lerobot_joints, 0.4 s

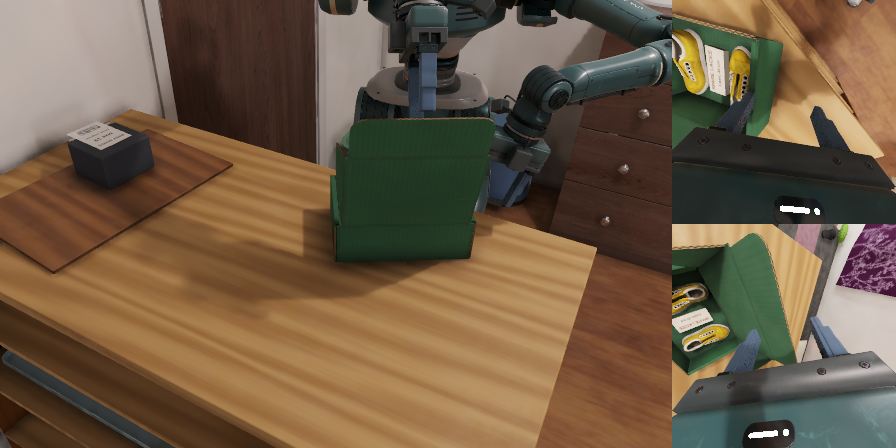R joints 112 13 -100 75 85 -70 143, 612 -6 310, 56 11 -82, 81 17 57, 70. L joints 77 46 -87 107 -95 69 -109, 449 126 79, 6 -30 -95, -20 93 -31, 80. Torso joints 397. Base. Camera 1357 -3 653, -79 -13 -59, -17 99 1
{"right_j1.pos": 112.4, "right_j2.pos": 13.1, "right_j3.pos": -99.8, "right_j4.pos": 75.1, "right_j5.pos": 84.9, "right_j6.pos": -69.7, "right_j7.pos": 143.2, "right_grip.pos": 64, "left_j1.pos": 76.5, "left_j2.pos": 46.2, "left_j3.pos": -87.0, "left_j4.pos": 106.6, "left_j5.pos": -95.1, "left_j6.pos": 69.3, "left_j7.pos": -108.8, "left_grip.pos": 72, "t1.pos": 396.7, "forward.pos": 0.0, "left.pos": 0.0, "turn_left.pos": 0.0}

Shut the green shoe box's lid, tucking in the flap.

{"right_j1.pos": 111.6, "right_j2.pos": 12.4, "right_j3.pos": -100.4, "right_j4.pos": 73.5, "right_j5.pos": 84.8, "right_j6.pos": -68.8, "right_j7.pos": 142.5, "right_grip.pos": 64, "left_j1.pos": 76.3, "left_j2.pos": 44.6, "left_j3.pos": -88.3, "left_j4.pos": 105.1, "left_j5.pos": -96.2, "left_j6.pos": 70.5, "left_j7.pos": -108.0, "left_grip.pos": 72, "t1.pos": 395.7, "forward.pos": 0.0, "left.pos": -0.1, "turn_left.pos": 0.0}
